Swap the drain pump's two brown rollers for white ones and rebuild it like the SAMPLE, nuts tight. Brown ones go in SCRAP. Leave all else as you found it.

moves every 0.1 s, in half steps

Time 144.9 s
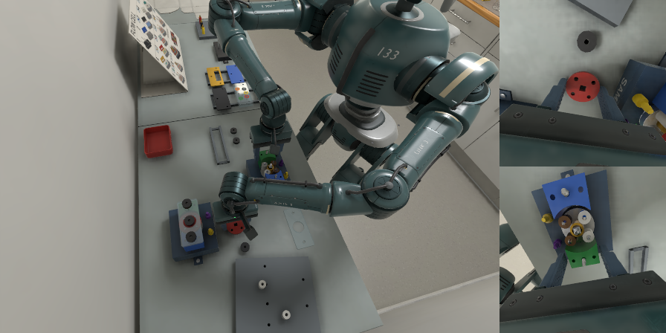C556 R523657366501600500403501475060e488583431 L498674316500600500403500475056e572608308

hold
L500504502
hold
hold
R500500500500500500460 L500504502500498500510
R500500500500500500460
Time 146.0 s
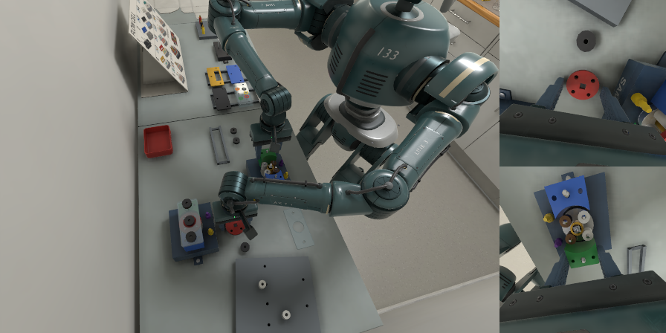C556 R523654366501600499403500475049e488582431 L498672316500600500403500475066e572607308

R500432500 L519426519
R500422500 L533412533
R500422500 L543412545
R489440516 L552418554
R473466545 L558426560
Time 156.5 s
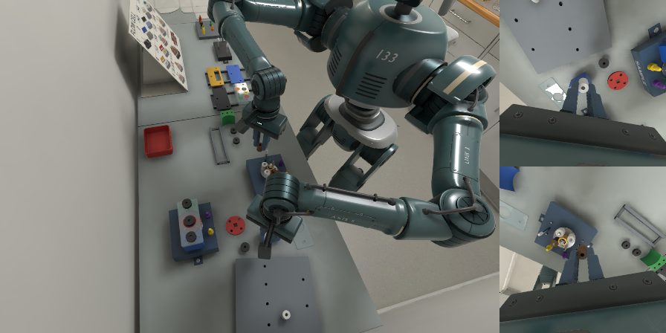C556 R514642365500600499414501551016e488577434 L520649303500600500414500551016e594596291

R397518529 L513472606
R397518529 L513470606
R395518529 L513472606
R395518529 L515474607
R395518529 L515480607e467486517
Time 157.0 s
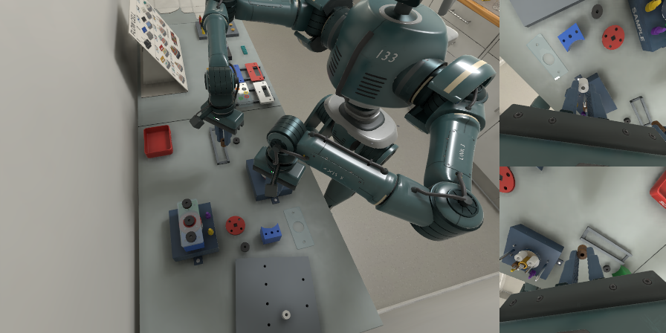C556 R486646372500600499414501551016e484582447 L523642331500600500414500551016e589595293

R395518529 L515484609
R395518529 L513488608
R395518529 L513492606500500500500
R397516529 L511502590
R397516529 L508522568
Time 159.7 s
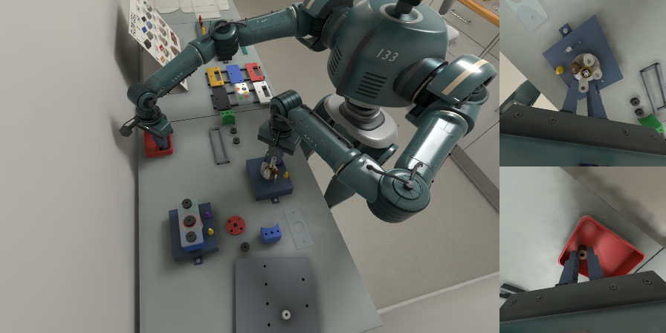C556 R433672385501600499414501551016e487601435 L527653361500600500414500551016e575600303

R500500500500500500508
hold
hold
R500490500 L500506500
R500472500 L500520500
R500458500 L500528500
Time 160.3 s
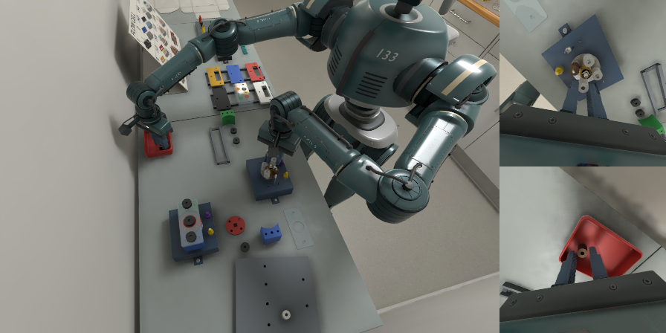C556 R433669384501600499414501551024e486599436 L527655361500600500414500551016e575601303

R500452500 L500526500e500504500
R500464500 L500518500
R500482500
hold
hold
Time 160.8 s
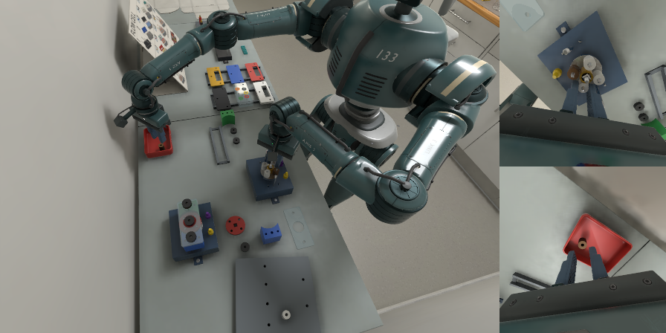C556 R433662385501600499414501551024e486596438 L527658361500600500414500551016e575602303

L500504500500500500512
hold
hold
hold
R502498500 L500496500
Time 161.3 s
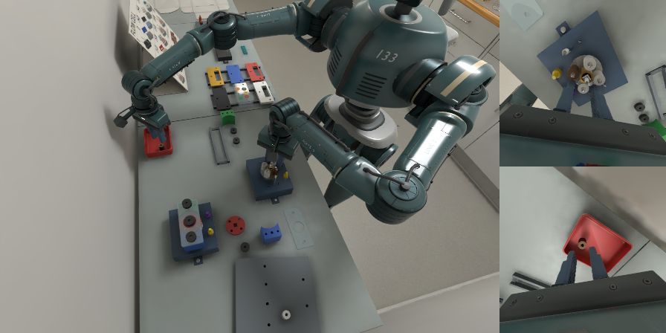C556 R433662385501600499414501551024e486596438 L527659361500600500414500551028e575602303

R516496495500494500500 L500484500
R532492489500484500500 L500468500
R561486480498470500500e491476538 L500446500
R585482473498460500500e493470538 L500434496e498478500
R601478467500454500500 L501438482500492500500e508470490
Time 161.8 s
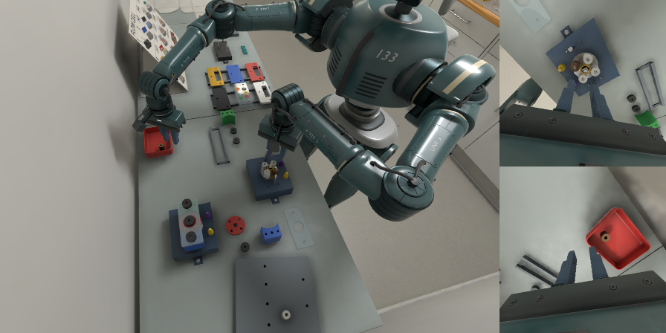C556 R448658380500600499404500529024e484591445 L527647361499600500414499550028e575597303

R605478465500452500500 L501456462500482498500
R605476463500452498500 L500478430500470500500
R605476463500452498500 L503498408500460500500
R605476463500452500500 L505508394500454500500
R605476463500450500500 L504510390500454500500
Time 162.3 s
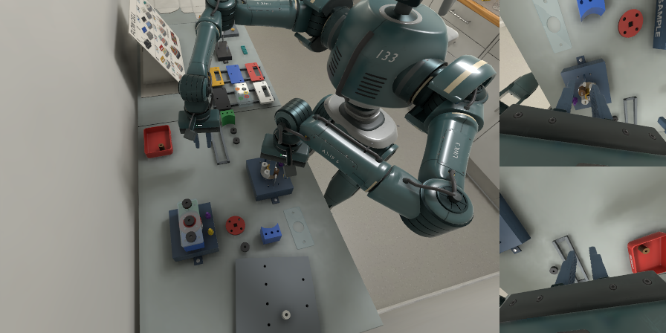C556 R476652371500600499401499485024e484586447 L528644339500600500402500520028e586595295

R605476465500450498500 L504512390500454500500
R605476465500452498500 L503514392500452500500
R603476465500452500500 L503516392498452500500e549500480
R603478463500452500500 L503516392498454500500e543496483
R605480463500452500500 L503516392498454500500
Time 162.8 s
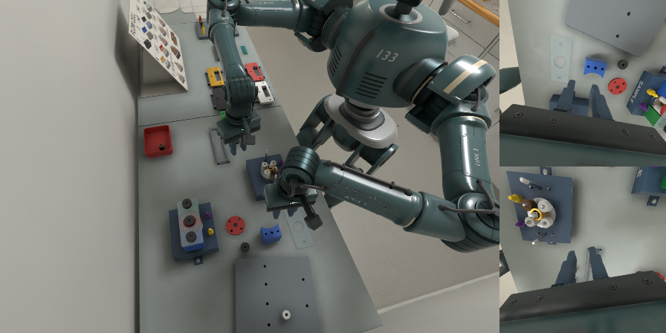C556 R503646362500600499417499444024e486582438 L529648311500600500403500477028e599596288

R605482465500452498500 L503516392500452500500
R605484465500452500500 L503516392500452500500
R601492465500454500500e526490437 L503518392500454500500
R585506471500462500500e526496443 L503518392498454500500
R561524480500472498500 L505518392498454500500
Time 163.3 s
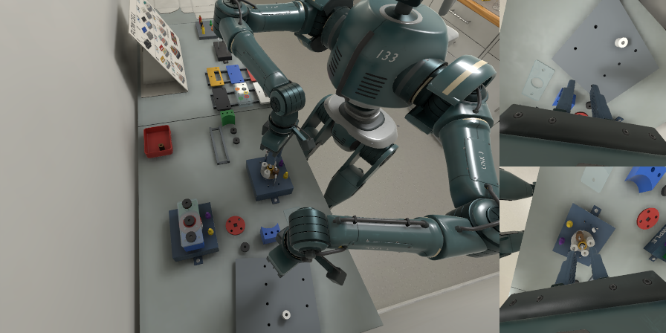C556 R529645354500600499446499416024e492580422 L530652282500600500421500438028e605597287

R532550491500484498500 L503518394498452500500
R510566496 L501518396498454500500
R500562500500500500500 L501524408498460500500
R500546500 L502532428500468500500
R500524500 L501536458500482500500
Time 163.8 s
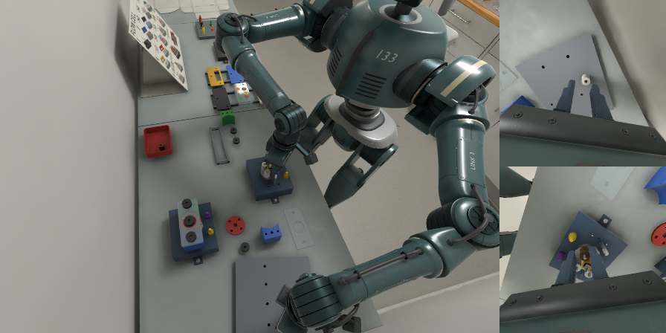C556 R531658353500600499450500414024e493588418 L531659259500600501448501414028e600600288

L499534482498494500500
R498500500 L498520498
L500508500
R500500500
L500500500
L500500502500500500506
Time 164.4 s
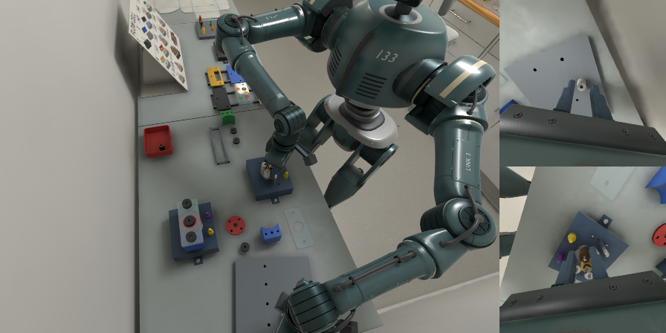C556 R531659353501600499449499414024e493588418 L531662257500600500449500414028e598602289

L498502504
L494504504
L494510504
L498518502e498500502
L500524500
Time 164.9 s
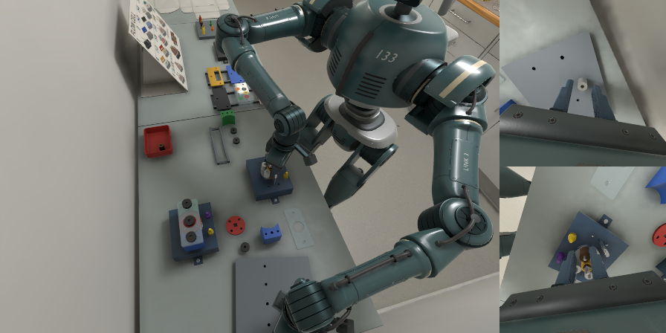C556 R531659353501600499449499414024e493588418 L530665258500600500449500414034e598602290

L500522500
L500516500
L500506500
hold
hold
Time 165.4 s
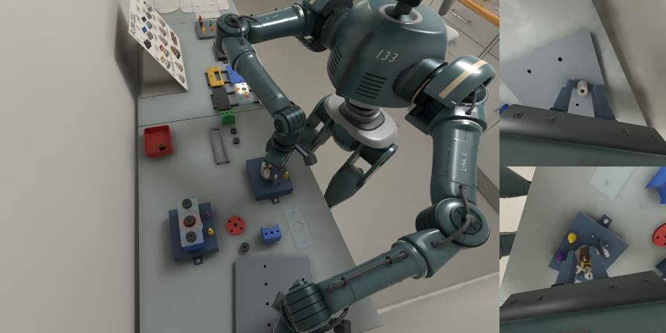C556 R531659353501600499449499414024e493588418 L530668258500600500449500414034e597603290

R500500500500500500476 L500500500500498500466
hold
hold
hold
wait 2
R500498500 L500498500
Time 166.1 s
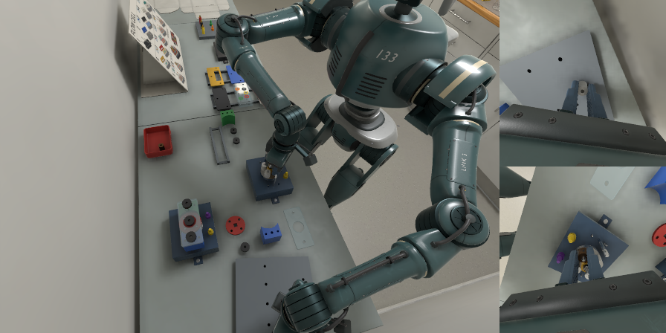C556 R531659353501600499449499414016e493588418 L530668258500600500450500413016e597603290

R500482498 L500484500
R498462498 L500468502
R498442498 L500450510500500502500
R496430500 L499442524
R488432504 L500450552
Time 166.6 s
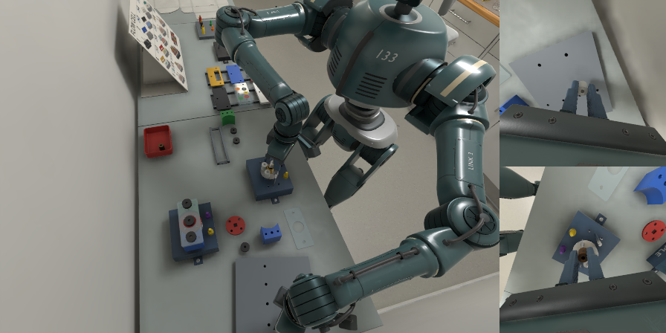C556 R531648353500600499449499414016e493583419 L530659260499600500450499414016e600600288

R474446511 L499466582
R443476524502500500500 L499476598e524490493
R415500535 L499478604e514486494
R399516543 L499478608
R395518545 L499478608
